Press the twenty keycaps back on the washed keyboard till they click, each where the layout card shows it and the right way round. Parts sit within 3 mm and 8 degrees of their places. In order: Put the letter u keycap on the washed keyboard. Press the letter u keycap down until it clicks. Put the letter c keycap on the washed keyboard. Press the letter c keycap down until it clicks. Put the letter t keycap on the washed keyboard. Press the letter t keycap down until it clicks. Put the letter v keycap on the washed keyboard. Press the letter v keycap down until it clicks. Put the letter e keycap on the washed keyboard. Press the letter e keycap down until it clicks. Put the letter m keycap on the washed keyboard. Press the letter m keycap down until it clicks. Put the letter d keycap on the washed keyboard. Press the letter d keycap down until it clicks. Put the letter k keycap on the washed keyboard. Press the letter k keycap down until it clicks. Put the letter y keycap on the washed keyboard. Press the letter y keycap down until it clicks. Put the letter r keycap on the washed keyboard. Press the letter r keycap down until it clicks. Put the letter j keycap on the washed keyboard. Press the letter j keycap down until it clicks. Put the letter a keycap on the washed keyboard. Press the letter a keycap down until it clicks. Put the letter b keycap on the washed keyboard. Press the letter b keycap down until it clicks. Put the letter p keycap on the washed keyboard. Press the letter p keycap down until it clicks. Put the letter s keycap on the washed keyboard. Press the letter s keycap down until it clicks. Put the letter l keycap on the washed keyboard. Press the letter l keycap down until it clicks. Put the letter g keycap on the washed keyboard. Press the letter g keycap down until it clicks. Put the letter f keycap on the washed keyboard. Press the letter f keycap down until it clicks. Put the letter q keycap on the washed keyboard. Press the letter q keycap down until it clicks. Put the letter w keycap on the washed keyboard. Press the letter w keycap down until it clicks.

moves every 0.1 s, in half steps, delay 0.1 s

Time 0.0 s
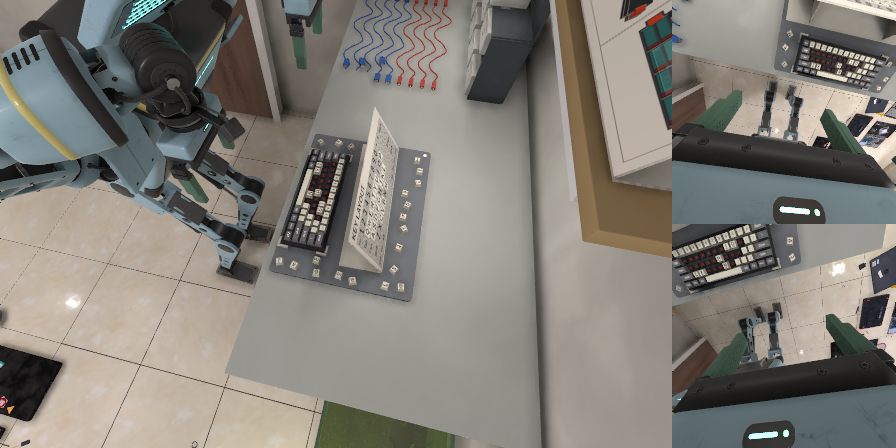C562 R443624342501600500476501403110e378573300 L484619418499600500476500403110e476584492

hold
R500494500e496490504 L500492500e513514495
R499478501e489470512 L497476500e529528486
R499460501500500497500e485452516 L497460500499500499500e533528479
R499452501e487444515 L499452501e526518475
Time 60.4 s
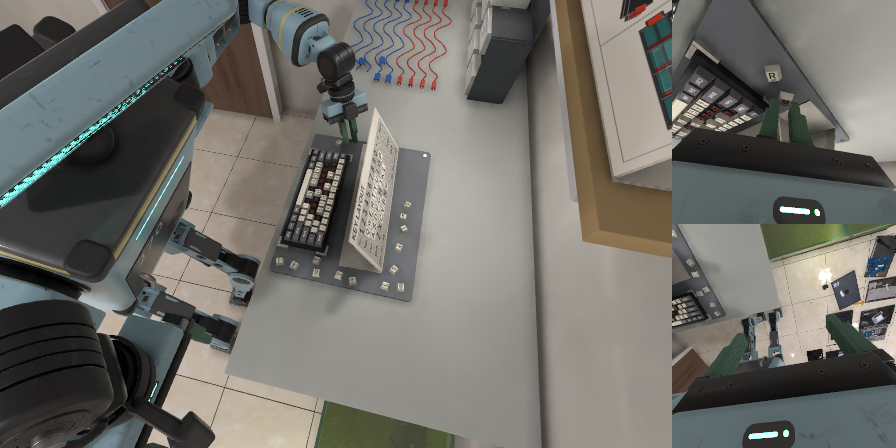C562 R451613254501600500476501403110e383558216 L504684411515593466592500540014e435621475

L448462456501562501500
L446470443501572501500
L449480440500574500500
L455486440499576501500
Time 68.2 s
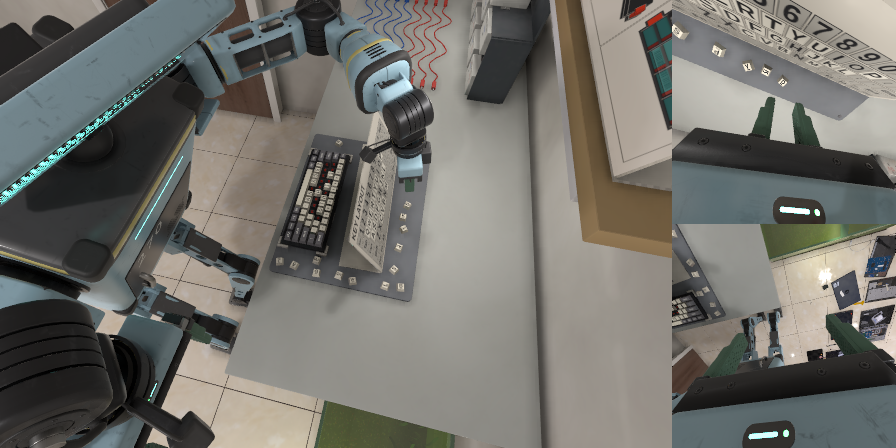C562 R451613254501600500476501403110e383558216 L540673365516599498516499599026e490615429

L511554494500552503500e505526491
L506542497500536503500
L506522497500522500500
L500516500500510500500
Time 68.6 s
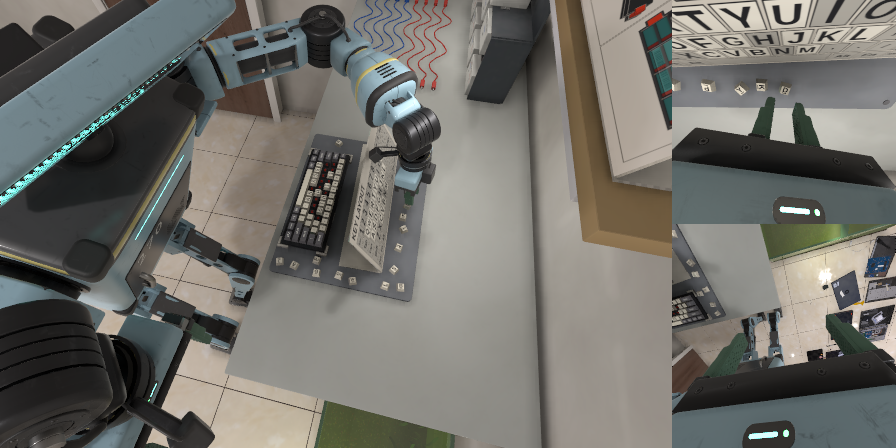C562 R451613254501600500476501403110e383558216 L543683364512599493549500587026e490620428

L500504500500504500500
hold
hold
L500510497499498499500
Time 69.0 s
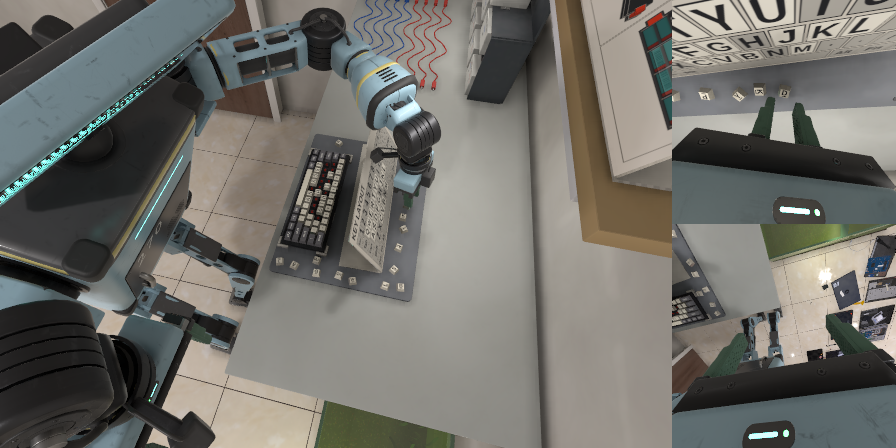C562 R451613254501600500476501403110e383558216 L543684364512599493552500586026e490620428

L500520497499496499500
L501524499
L501522499500498500500
L501520499
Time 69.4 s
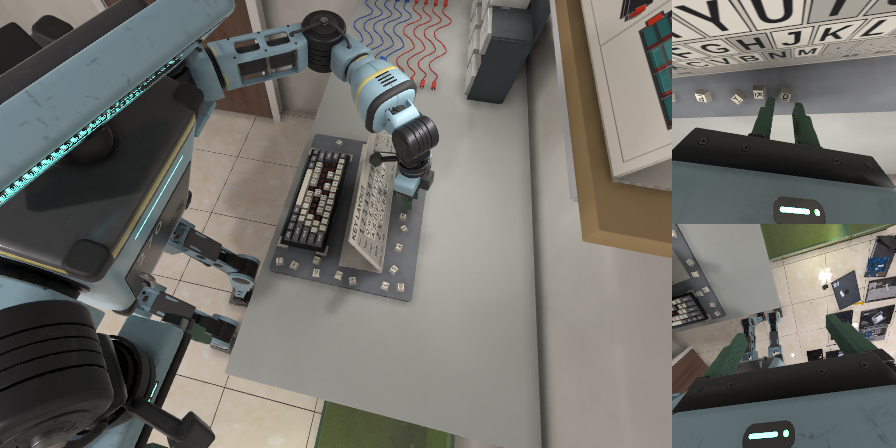C562 R451613254501600500476501403110e383558216 L543688363512599493550500587026e490622427

L501516499
L501510499
L501504499500500500483
hold
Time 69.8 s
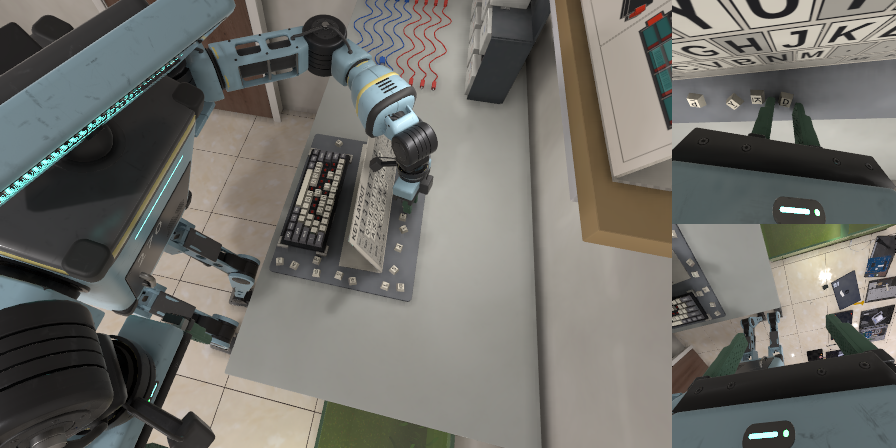C562 R451613254501600500476501403110e383558216 L543691363512599493550500587024e491623427

L500500500
hold
hold
L499492501
L497480503500498500500
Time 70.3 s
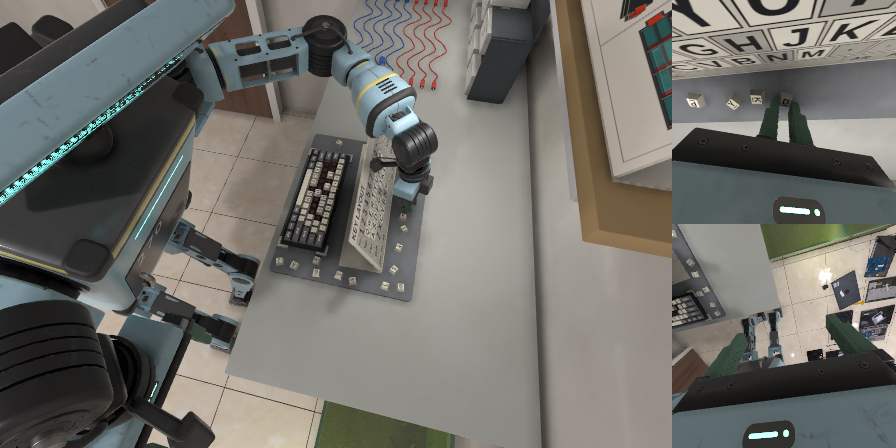C562 R451613254501600500476501403110e383558216 L543691363512599493550500587015e491623427

L496466504500484500500
L493456505500466500500
L488440508500444500500e497464506
L481426512499428501500
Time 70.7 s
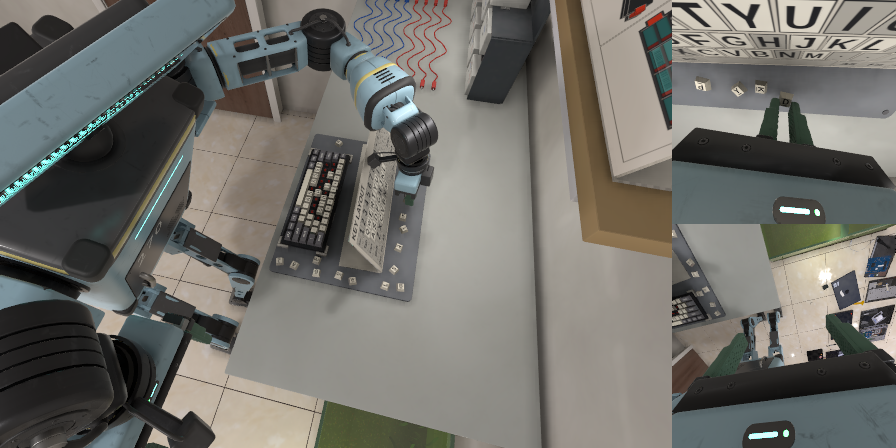C562 R451613254501600500476501403110e383558216 L542681364514599496527500596015e490618429

L474422514499420501500
L468426517501418501500
L461430519501418501500e492462509
L456436519499418501500e489460512
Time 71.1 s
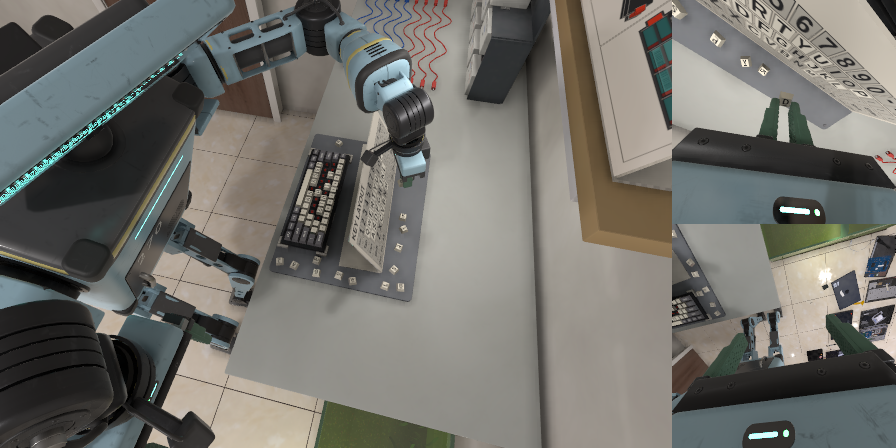C562 R451613254501600500476501403110e383558216 L535665368514599505468500595015e488610431

L450442522499418501500
L443446524500418500500
L435456527501418501500
L428464529500418503500
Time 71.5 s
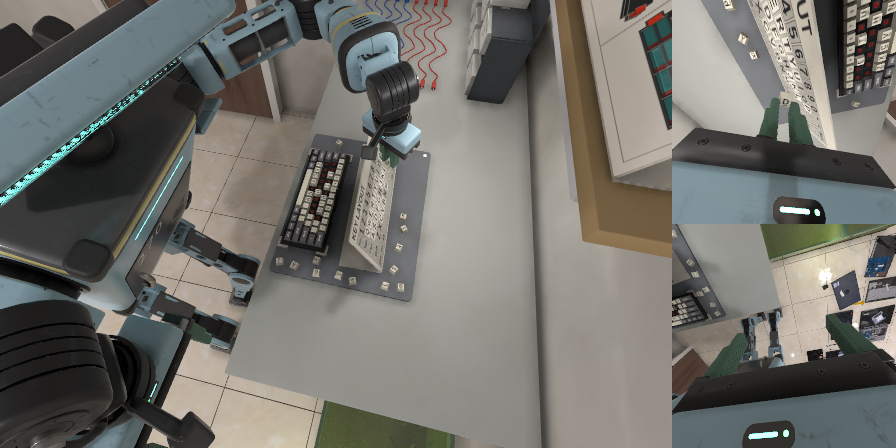C562 R451613254501600500476501403110e383558216 L523653373509599512419501559015e485605435

L424478531499418501500e477486531
L419490532499418501500e472490540
L421506531499420501500e473500538
L422520529499418501500e473508538
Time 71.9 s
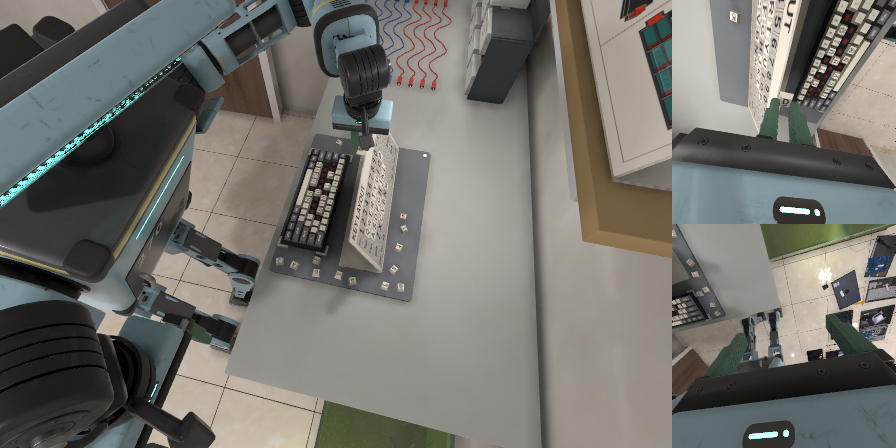C562 R451613254501600500476501403110e383558216 L506651379501599514400501503015e479603443

L428534526500418503500e473510538
L436546523499418501500
L443556518499418501500
L451562515499418501500
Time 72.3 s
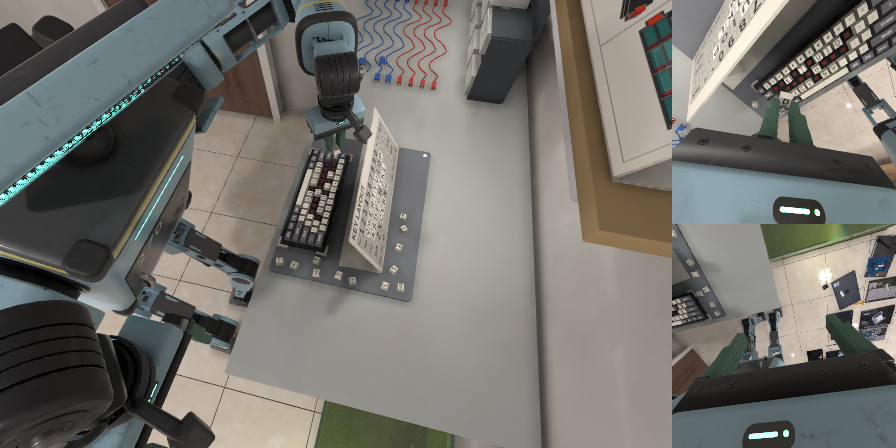C562 R451613254501600500476501403110e383558216 L492660384493599512417501445015e474607451

L464566513499420501500
L473566508499424501500
L482560505500436500500e485520519
L490550502500452500500e492512509
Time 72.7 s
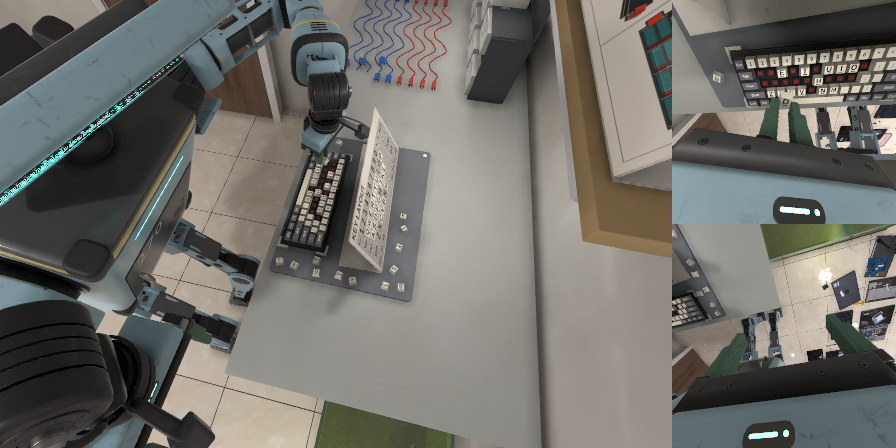C562 R451613254501600500476501403110e383558216 L485673386487599507458500409015e470613456

L494536500499466499500
L497524500499478499500
L500514500500486500500
L500508500500492500500
